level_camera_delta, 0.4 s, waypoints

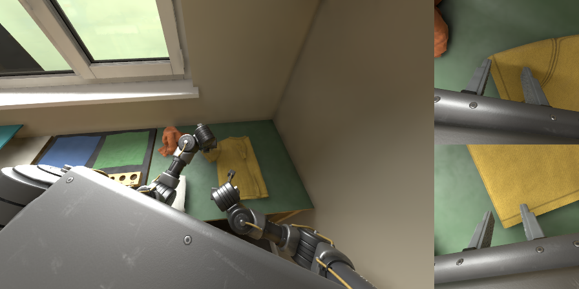R 35 673 221, 3 94 34, 100 0 -10, 42. L -61 674 477, -4 94 34, 99 0 11, 48. Base. Head 22 53. Camera 716, 0 80 60, 100 0 0

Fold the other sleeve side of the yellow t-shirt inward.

R499525500 L500525501 B500500500 E499500
